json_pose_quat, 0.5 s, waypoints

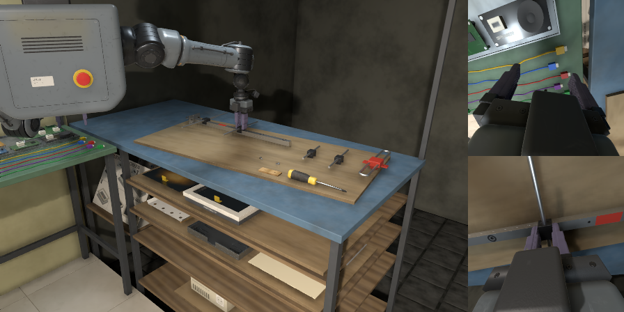R 364 -691 53, -1 0 -100, 88 47 -1, 25. L 568 13 92, 0 0 -100, 0 -100 0, 94. Base. Camera -1134 -53 568, 86 -35 -38, -37 -93 0
{"right": {"position": [0.364, -0.691, 0.053], "rotation": [0.001, -0.514, -0.858, 0.003], "gripper": 0.025}, "left": {"position": [0.568, 0.013, 0.092], "rotation": [0.000, -1.000, 0.000, 0.000], "gripper": 0.094}, "base": [0.000, 0.000, 0.000]}

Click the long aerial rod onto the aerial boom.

{"right": {"position": [0.366, -0.691, 0.040], "rotation": [-0.001, -0.514, -0.858, 0.000], "gripper": 0.000}, "left": {"position": [0.568, 0.013, 0.091]}}
